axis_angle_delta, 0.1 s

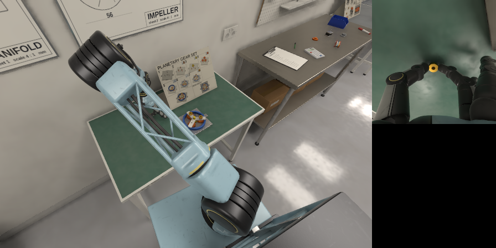R 768 72 29, 0 0 -100, -40 -92 0, 20, tips 0 -24 175, 30 113 167, 0 19 177, -30 109 170. Camera 8 171 868, 55 -27 -79, -44 -90 0

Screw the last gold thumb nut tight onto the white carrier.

position: -0.3 -0.4 2.0; rotation: -0.48 0.19 0.86 0.6; gripper: 0.5; thumb: 0.0 0.9 -0.3; index: 0.0 -0.7 0.5; middle: 0.0 -1.3 -0.4; ring: 0.0 0.0 0.0
